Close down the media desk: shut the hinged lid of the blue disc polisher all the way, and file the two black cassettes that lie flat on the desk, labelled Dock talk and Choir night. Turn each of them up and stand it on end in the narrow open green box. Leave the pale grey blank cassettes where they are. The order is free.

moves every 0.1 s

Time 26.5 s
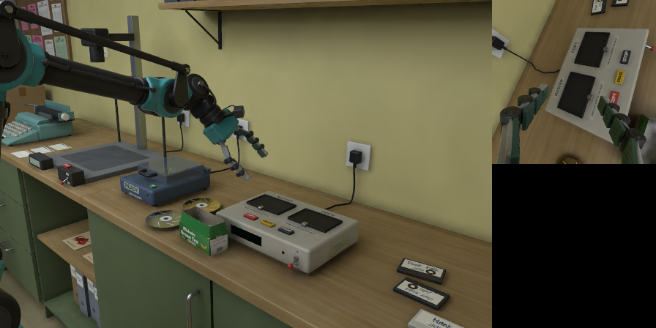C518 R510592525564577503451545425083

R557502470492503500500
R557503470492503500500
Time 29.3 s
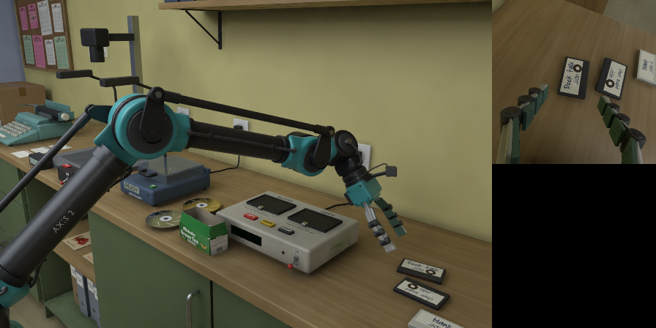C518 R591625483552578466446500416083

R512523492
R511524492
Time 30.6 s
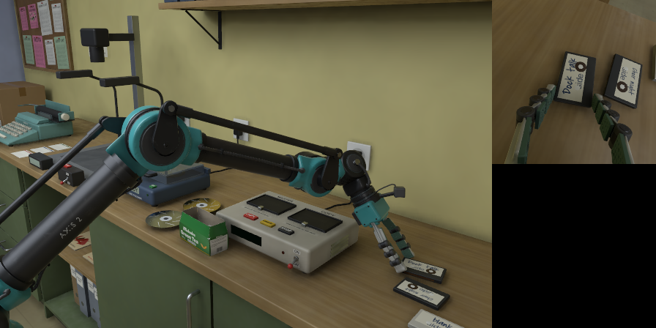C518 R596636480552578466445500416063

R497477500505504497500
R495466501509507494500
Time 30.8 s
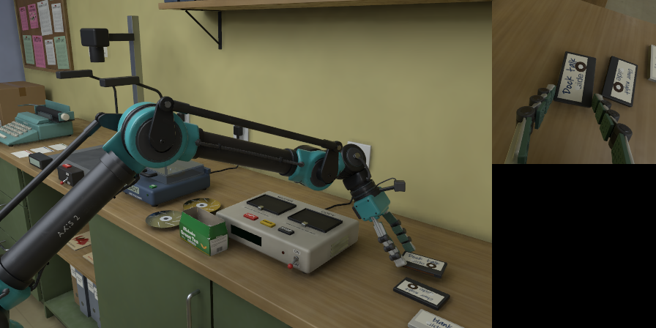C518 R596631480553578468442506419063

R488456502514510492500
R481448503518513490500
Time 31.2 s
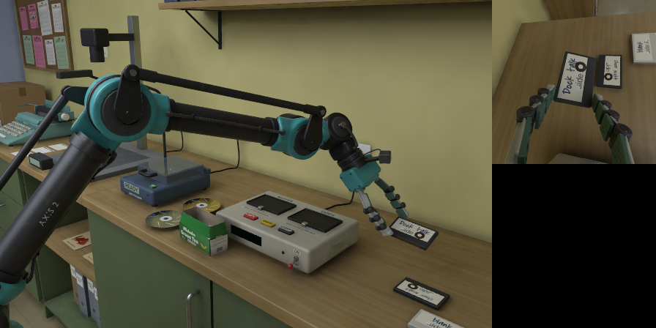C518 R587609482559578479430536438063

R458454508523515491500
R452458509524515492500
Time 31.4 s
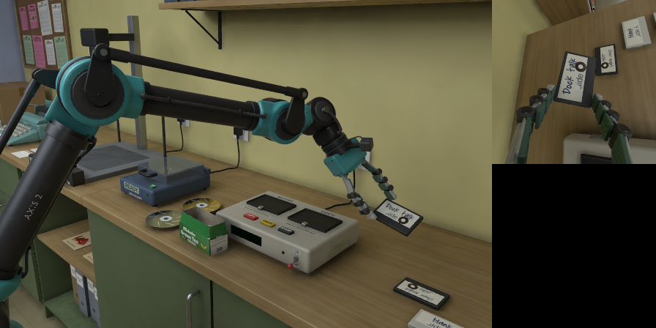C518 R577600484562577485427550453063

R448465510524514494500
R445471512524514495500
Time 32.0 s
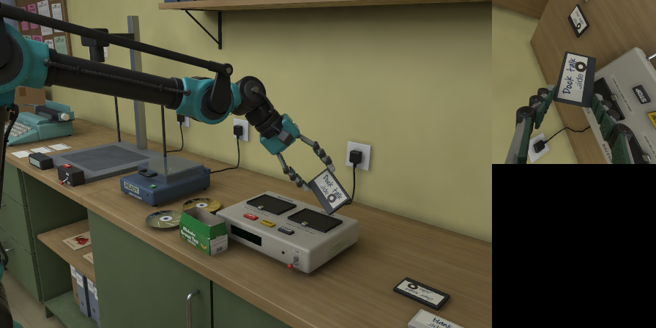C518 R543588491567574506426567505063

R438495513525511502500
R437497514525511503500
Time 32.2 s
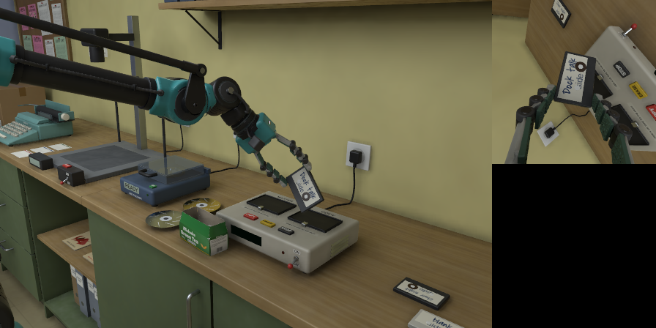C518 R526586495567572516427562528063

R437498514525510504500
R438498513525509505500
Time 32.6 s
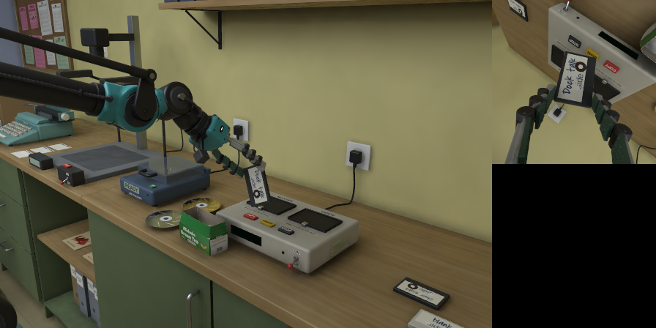C518 R503586500566569530429544556063

R438501514524507509500
R441503513523506510500
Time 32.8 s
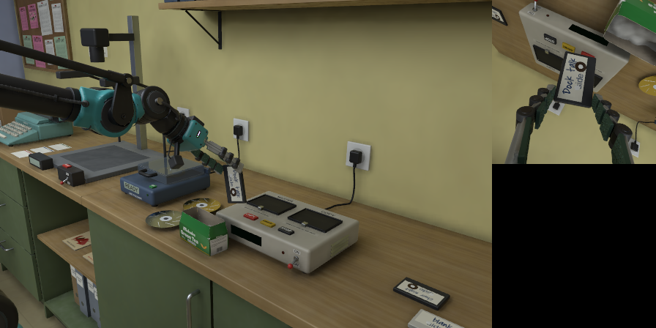C518 R486587503564566540431524568063

R450508511520505509500
R461512509516504508500
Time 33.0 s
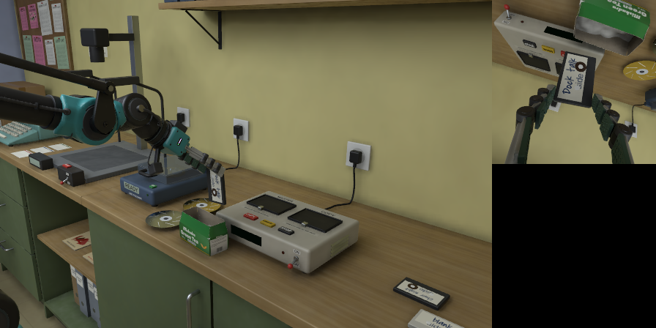C518 R476589505561563547433510574063

R476512507511502506500
R487510504506501504500
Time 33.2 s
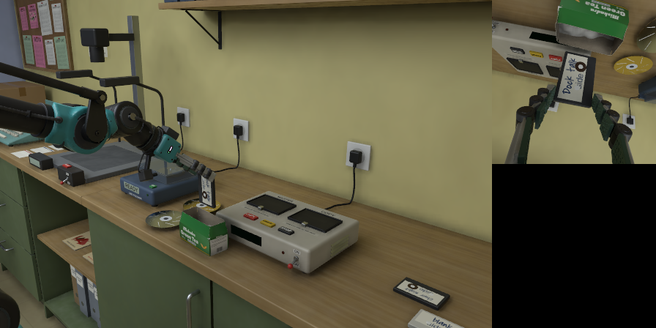C518 R472592506560562551434502575063

R495505502503500502500
R498501500501500501500
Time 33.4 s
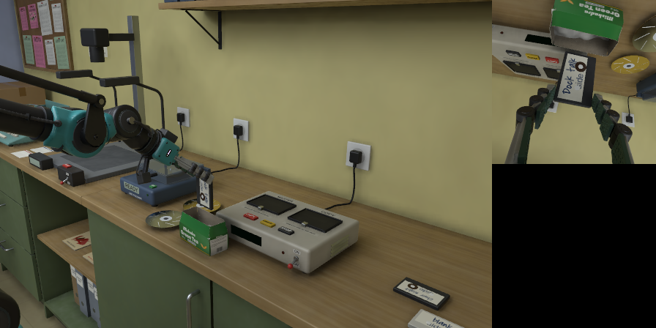C518 R471593507559562552434500575063

R500499500
hold
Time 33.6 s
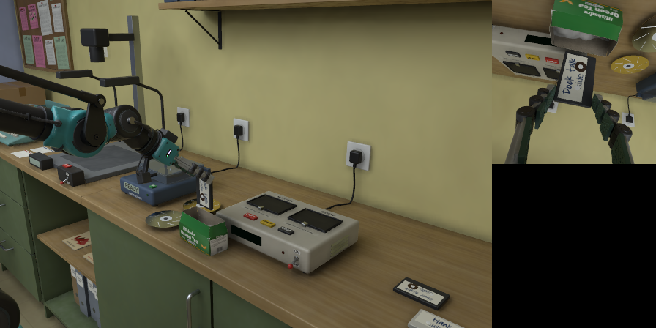C518 R471593507559562552434500575063

hold
hold
R500500500
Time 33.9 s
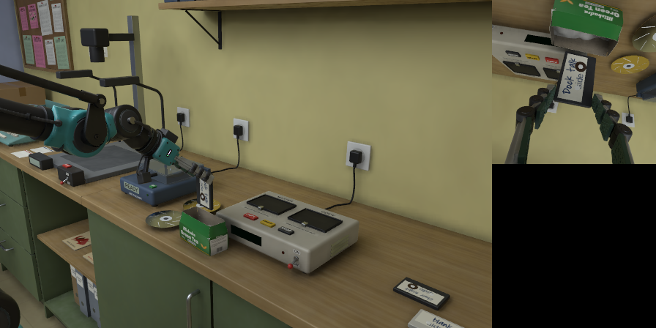C518 R471593507559562552434500575063

hold
hold
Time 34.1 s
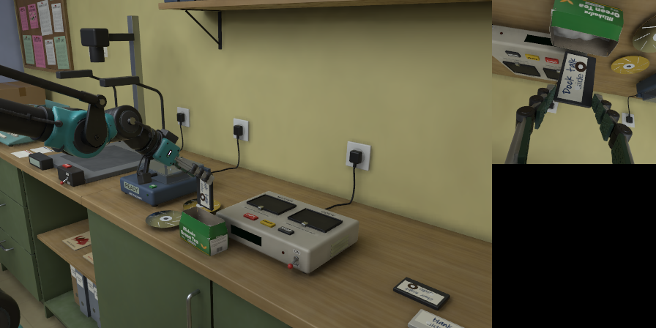C518 R471593507559562552434500575063

R500499500
hold
hold
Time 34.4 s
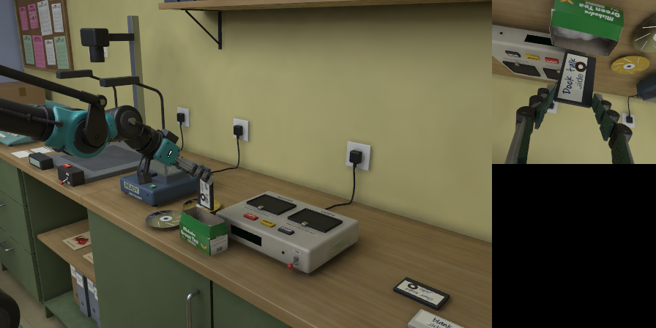C518 R471593507559562552434500575063

R500503500
R501509500500499500500
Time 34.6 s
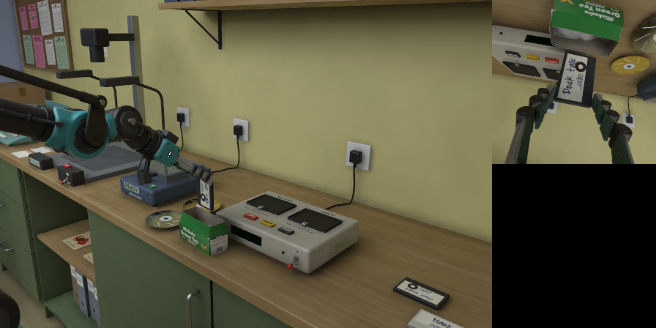C518 R471594507559562552434500575063

R501517500
R501524500500499500500
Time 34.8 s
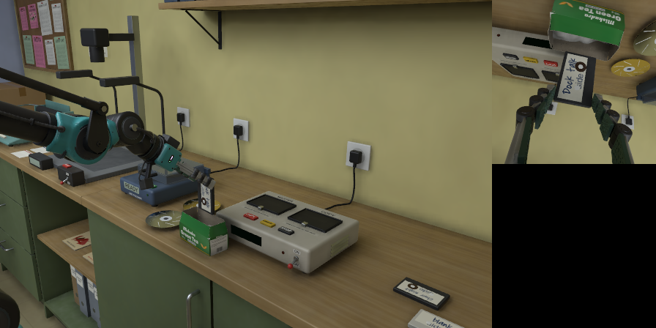C518 R472597507558562552433500575063

R501529500500499500500
R500531500
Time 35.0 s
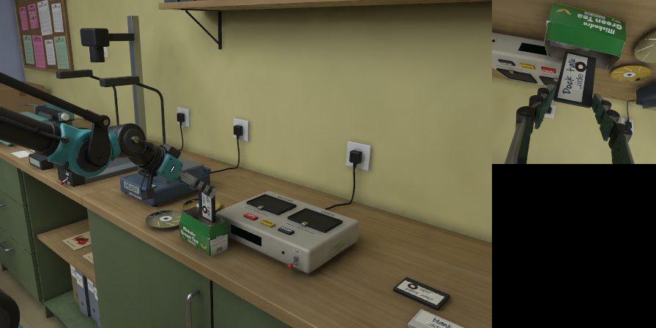C518 R472604507558562553433500574063

R499529499
R499526499
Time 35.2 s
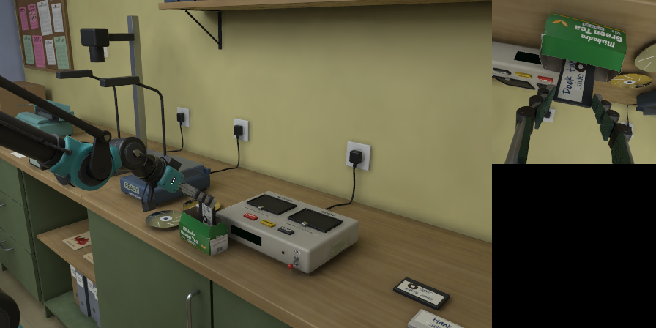C518 R472611507558562553433500574063

R499520499
R499513500
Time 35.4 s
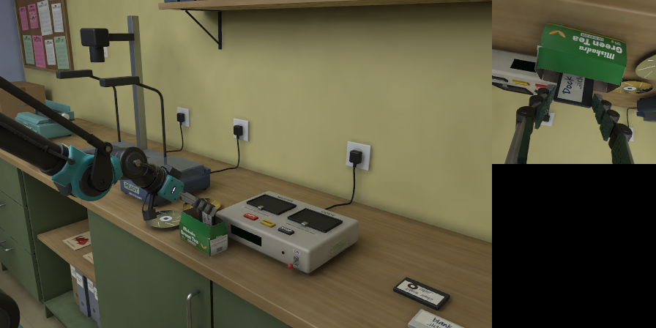C518 R472616507558562553433500574063

R499507500
R500503500
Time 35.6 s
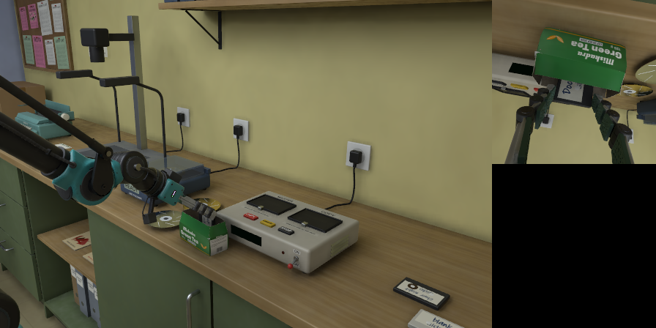C518 R472618507558562553433500574063

hold
hold
R499499500500500500521
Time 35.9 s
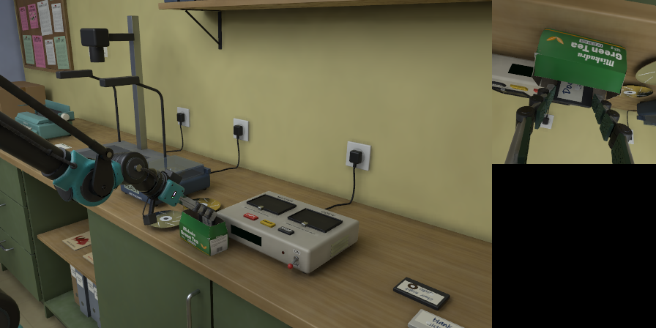C518 R472618507558562553433500574063

hold
hold
R500499499
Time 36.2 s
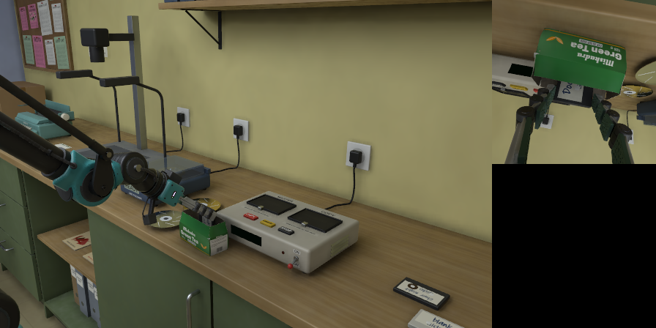C518 R472618507558562553433500574063

hold
hold
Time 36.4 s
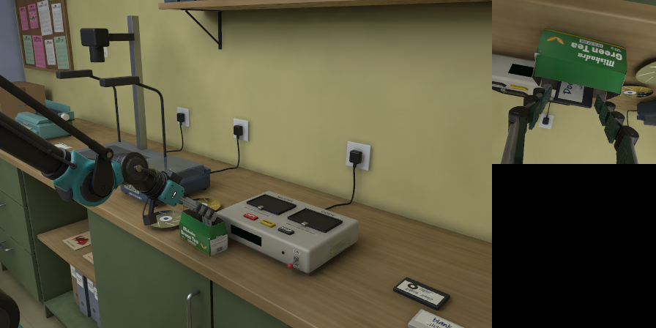C518 R472618507558562553433500574079

hold
hold
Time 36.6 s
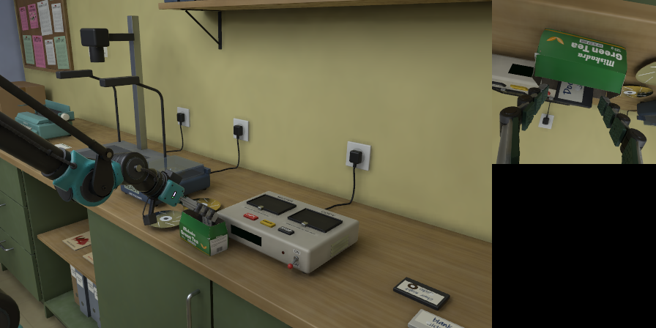C518 R472618507558562553433500574084

R499498500
R498495499
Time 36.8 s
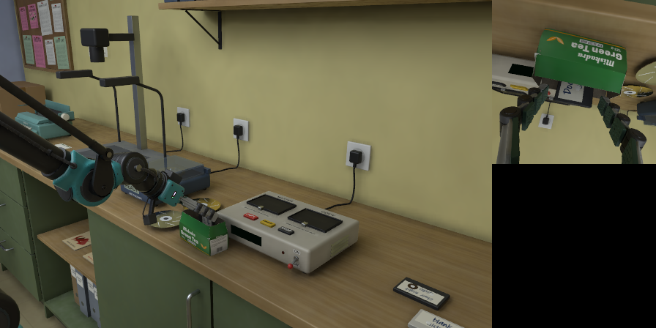C518 R472618507558562553433500574084

R497491498
R496484496498499499500
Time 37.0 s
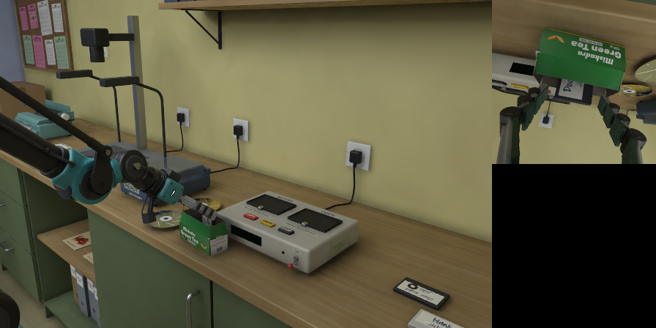C518 R472616507558562553433500574084

R497477494496498497500
R503471490490496493500
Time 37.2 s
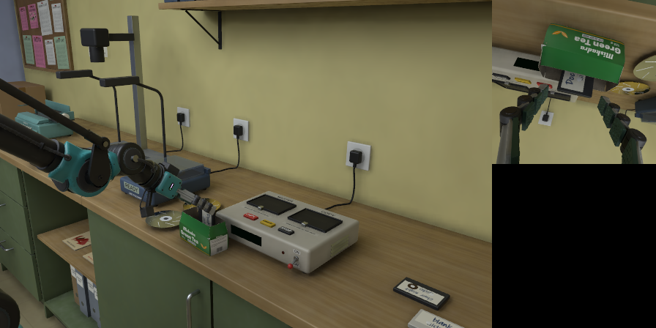C518 R471612505558563552432503573084

R513470486484494490500
R528476483477493489500
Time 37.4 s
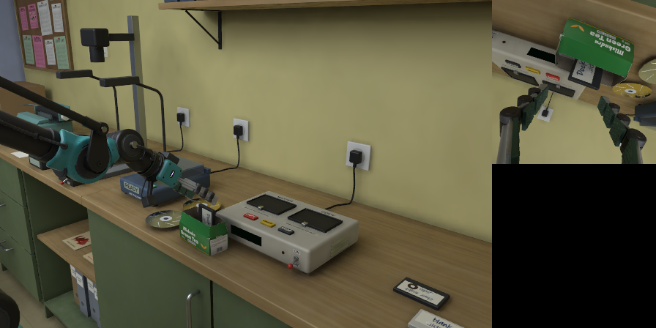C518 R473605502560564547429517569084

R542483481473492488500
R553492481470492489500
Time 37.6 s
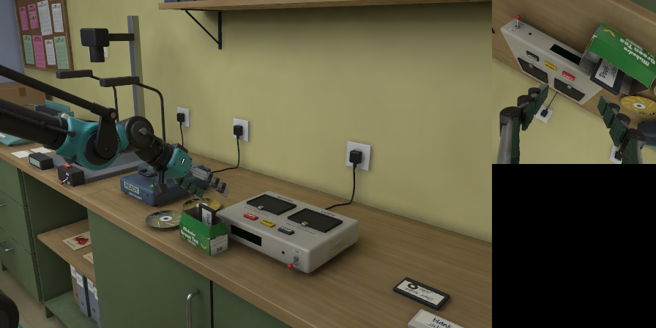C518 R482602498563568537427536559084

R560499480469492491500
R564502480469492493500
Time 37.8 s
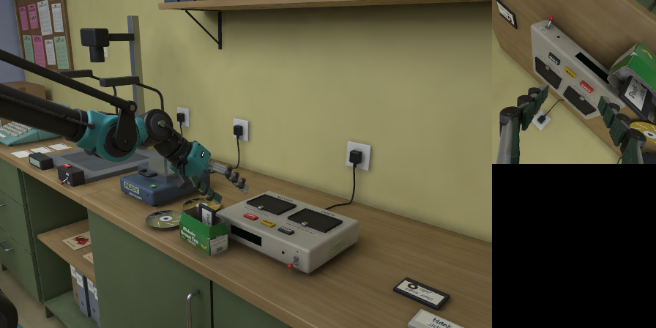C518 R495601494566571526427552544084

R564503480470491496500
R563504480470491498500
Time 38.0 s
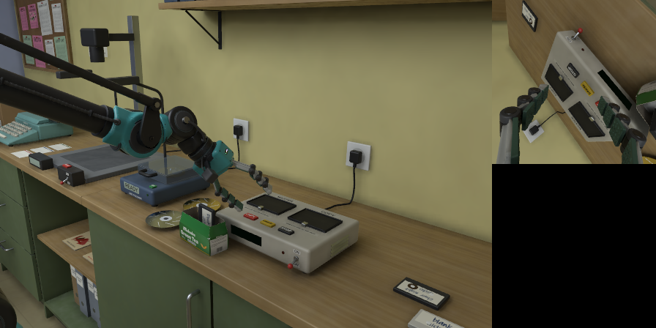C518 R509602490567573515426562525084

R563504480470490500500
R563504480471490502500
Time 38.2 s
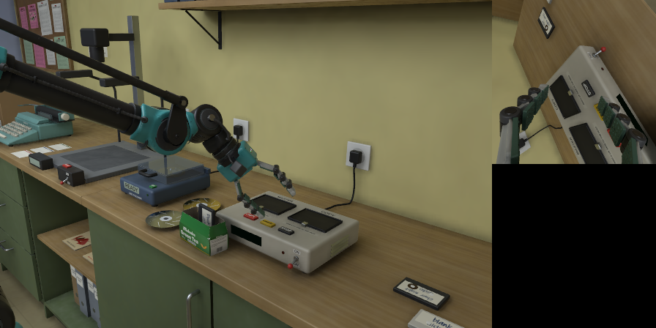C518 R522603486566575503425566505084

R563505480471490504500
R563504480472489506500
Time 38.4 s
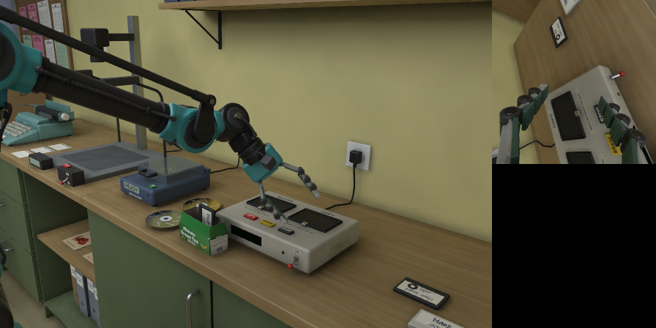C518 R536604482564577492423562486084

R563504480473488508500
R562505480474488510500
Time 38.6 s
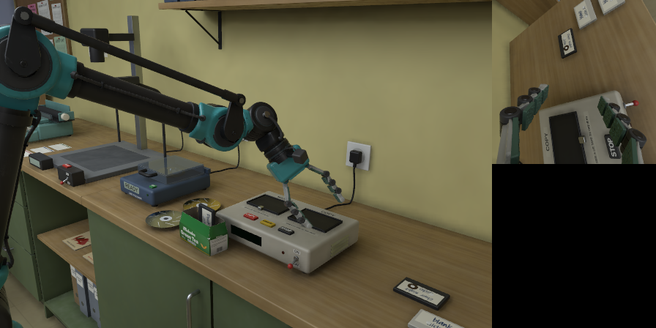C518 R549605477560578482422552467084

R561507480475488511500
R558513479477487513500
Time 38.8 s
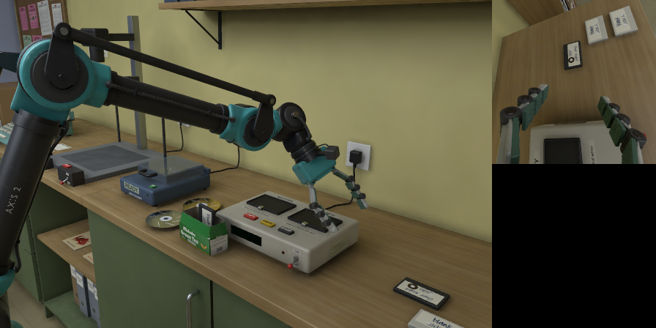C518 R563606473555579473421538451084

R553520479478487514500
R542527481481489512500
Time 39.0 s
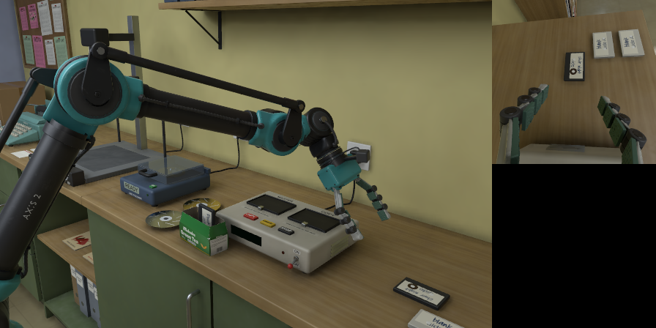C518 R575611469549580465424520438084

R530529485486491510500
R518524489491494507500
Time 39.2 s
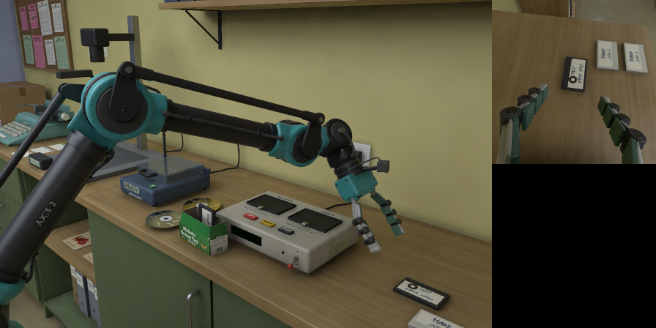C518 R580616466546579460426509433084

R508517492495497504500
R502508497498499502500
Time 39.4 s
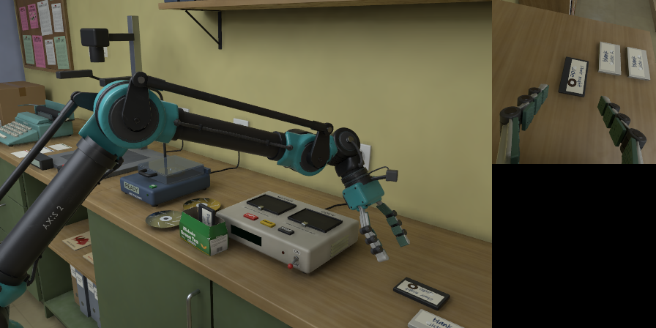C518 R584622464543579457429501430084

hold
hold
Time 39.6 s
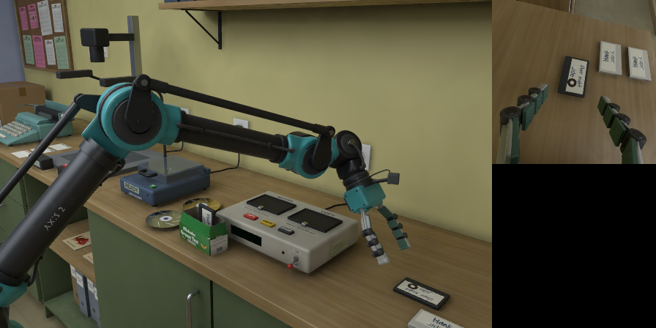C518 R584623464543579457429500430084

hold
R499498499
hold
R498497498
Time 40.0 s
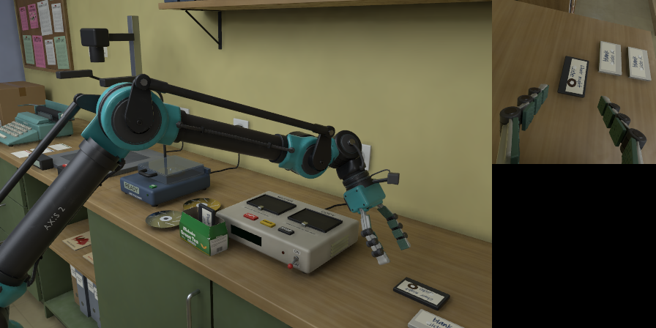C518 R584623464543579457429500430084

hold
R499498499
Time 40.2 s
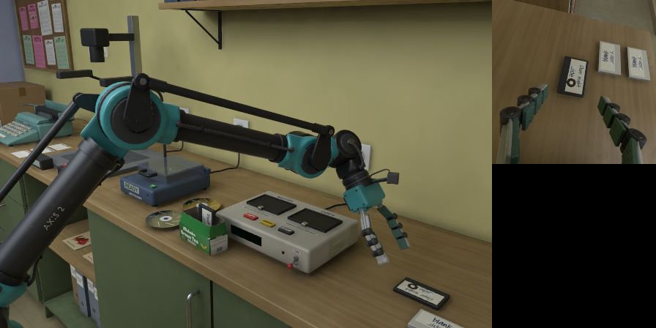C518 R584622463543579457429500430084

hold
hold
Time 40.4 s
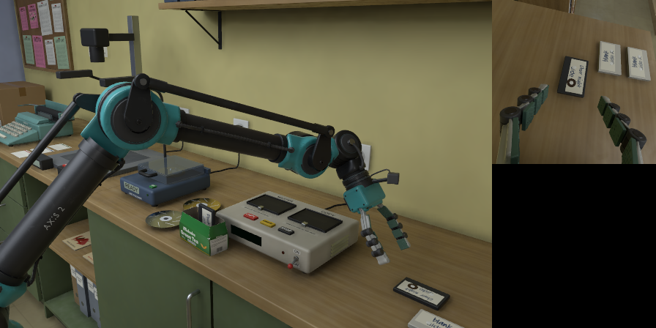C518 R584622463543579457429500430084

R501503498
R504509495500499500500
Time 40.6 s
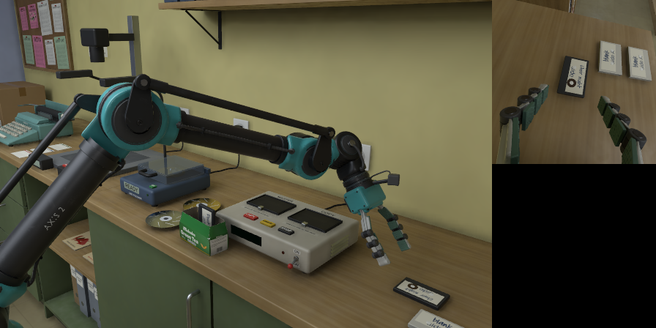C518 R585624463543579457429500429084

R508517492
R510523490
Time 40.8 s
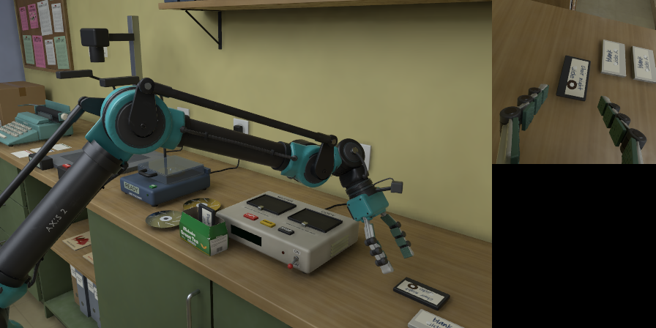C518 R587628461543579457430500429084

R509524491
R506521493500500500474
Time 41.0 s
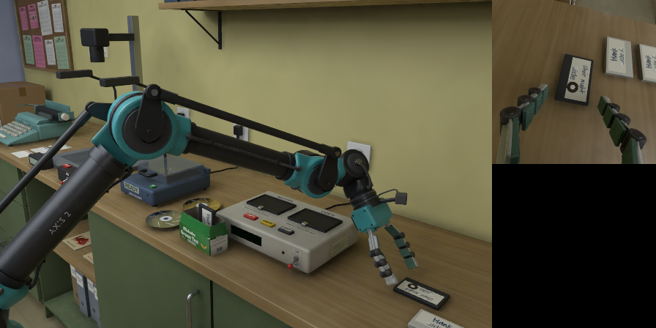C518 R589634459543579457430500429084

R503513497
R500506499
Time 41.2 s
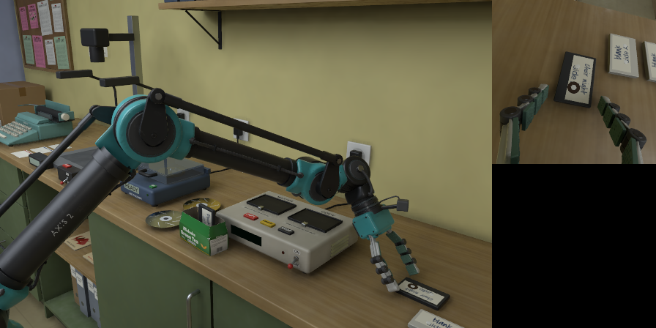C518 R589637459543579457430500429084

hold
hold
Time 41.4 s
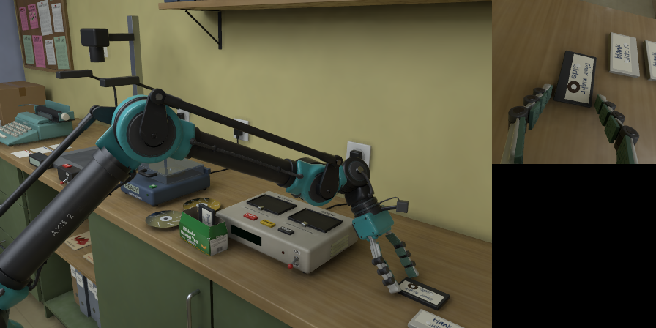C518 R589637459543579457430500429067

hold
R500498499
